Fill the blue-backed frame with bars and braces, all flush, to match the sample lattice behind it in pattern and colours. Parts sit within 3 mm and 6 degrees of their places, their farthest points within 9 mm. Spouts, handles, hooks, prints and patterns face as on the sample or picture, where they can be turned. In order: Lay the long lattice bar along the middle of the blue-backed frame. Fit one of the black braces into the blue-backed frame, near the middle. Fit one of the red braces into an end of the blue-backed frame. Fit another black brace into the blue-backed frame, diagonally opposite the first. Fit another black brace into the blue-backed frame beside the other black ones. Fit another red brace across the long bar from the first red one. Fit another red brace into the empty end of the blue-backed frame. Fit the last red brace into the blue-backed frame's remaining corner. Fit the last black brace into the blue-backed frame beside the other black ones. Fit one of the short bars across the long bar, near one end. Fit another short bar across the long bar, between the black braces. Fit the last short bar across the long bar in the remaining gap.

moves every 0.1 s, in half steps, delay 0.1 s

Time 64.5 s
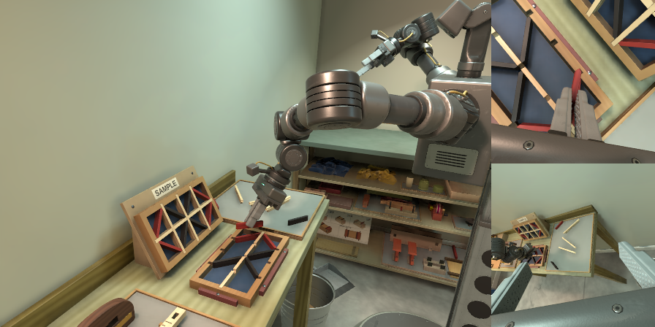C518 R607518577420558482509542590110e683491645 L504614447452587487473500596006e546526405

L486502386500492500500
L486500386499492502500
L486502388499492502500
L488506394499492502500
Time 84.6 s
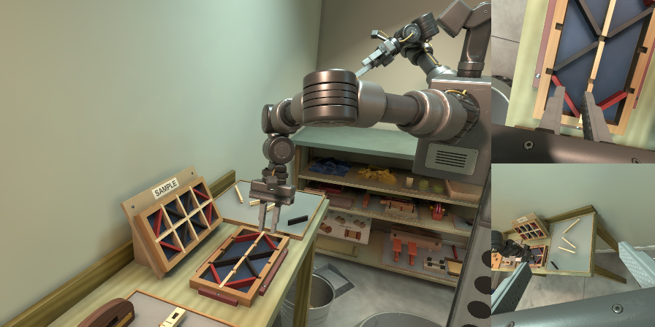C518 R607518577420558482510542590110e683491645 L522616454486596475413500549022e539521420

L550498565490538506500e474474592
L552498566490538506500e478472607
L550498565489538508500e480470620
L550498565491538509500e489474633
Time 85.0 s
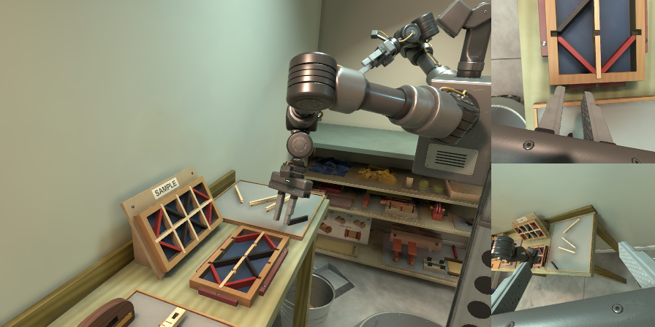C518 R607518577420558482510542590110e683491645 L531615466475593473427500568022e534515442

L548502564494536508500e499476640
L541512556494532508500e503492633
L534522544495526506500e505514612
L523522529496518503500
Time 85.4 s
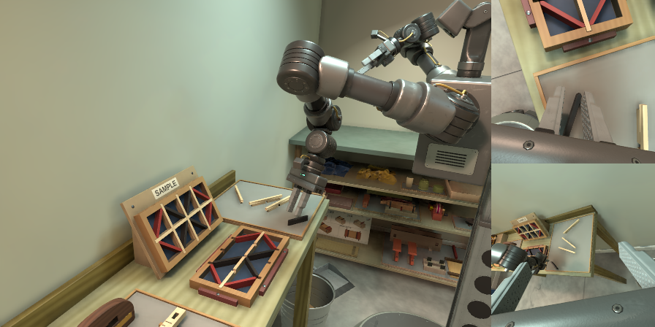C518 R607518577420558482510542590110e683491645 L540617479463590476446500584022e534513469

L513514518499510502500
L507506508
hold
hold
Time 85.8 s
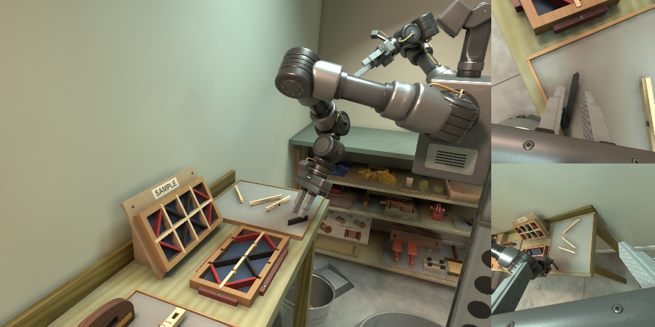C518 R607518577420558482510542590110e683491645 L543619482460589478452500588022e535515475

hold
hold
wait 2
L498500499
hold
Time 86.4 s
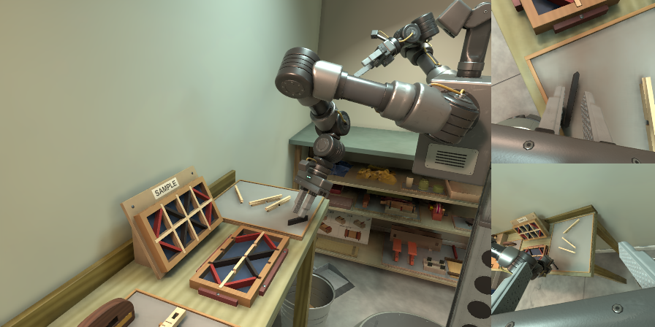C518 R607518577420558482510542590110e683491645 L543619482460589478452500588022e535515475

hold
hold
L501504498
L502508501
L502516501
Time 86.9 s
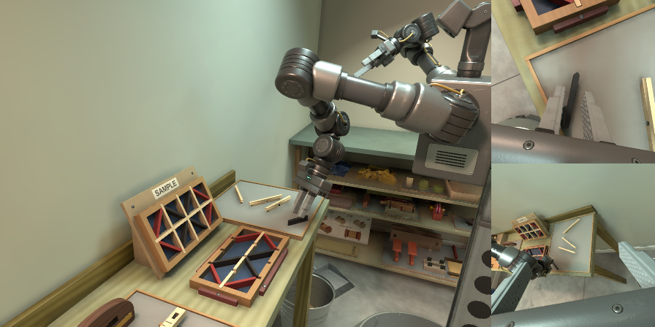C518 R607518577420558482510542590110e683491645 L543620482460589478452500588022e535516475

L500522500
L500520500
L500512500
L500506500
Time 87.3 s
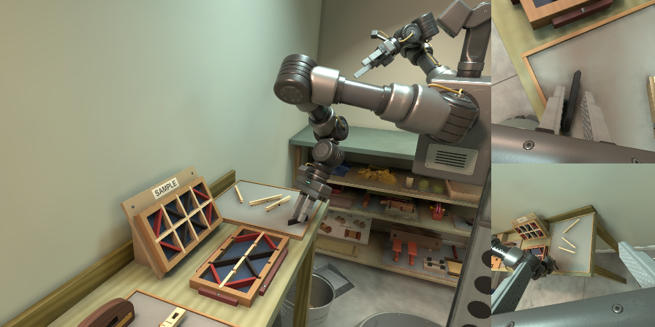C518 R607518577420558482510542590110e683491645 L543624482460589478452500587022e534520476

hold
hold
L500500500500502500478
hold
hold
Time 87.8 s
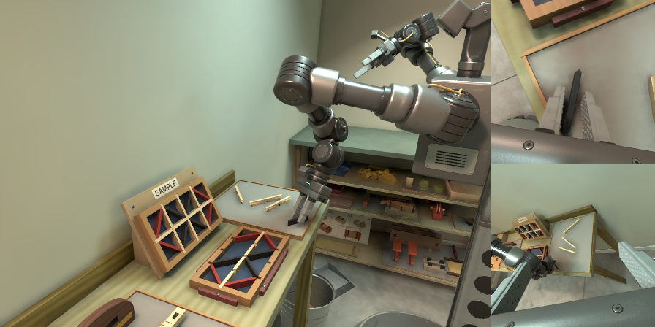C518 R607518577420558482510542590110e683491645 L543624482460589478452500588019e534520476

hold
hold
hold
L500498500
L500490500
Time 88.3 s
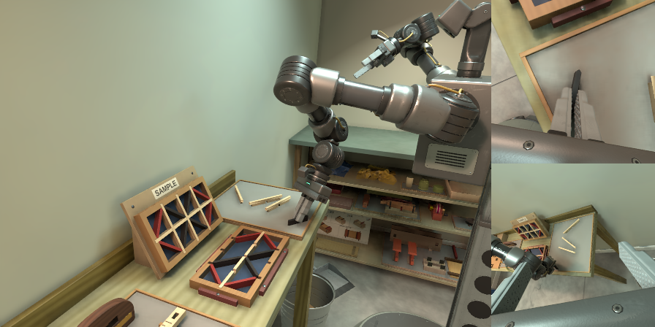C518 R607518577420558482510542590110e683491645 L543624482460589478452500588006e534520476

L501480498
L501466498
L497456496500502500500e513446491
L492456494500508500500e517438488
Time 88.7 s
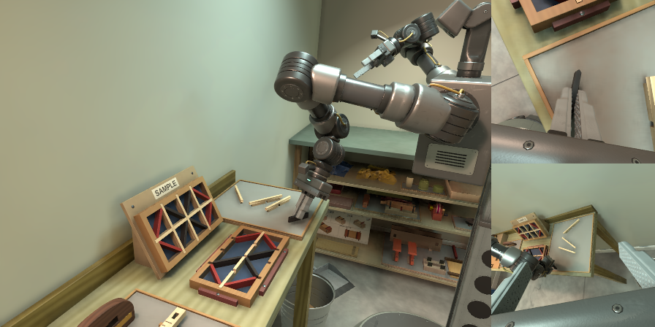C518 R607518577420558482510542590110e683491645 L543618482460589479453500588006e535513474

L486466488500514500500e512452472
L479482483500522500500e496482445
L470494479500530500500e490502421
L464500473500536500500
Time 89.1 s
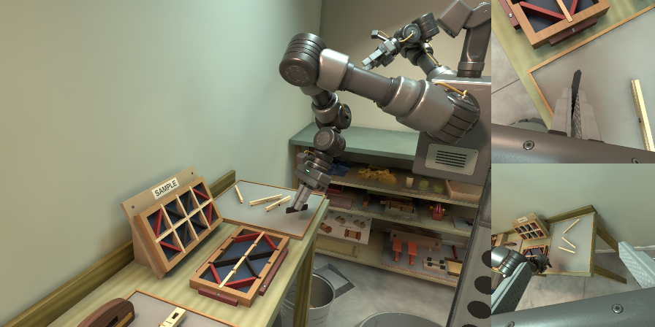C518 R607518577420558482509542590110e683491645 L540613479457589483464500593006e536508464

L461502470500538500500e493526376
L461500470500538500500e500534352
L463500471500540500500
L463500471501540503500
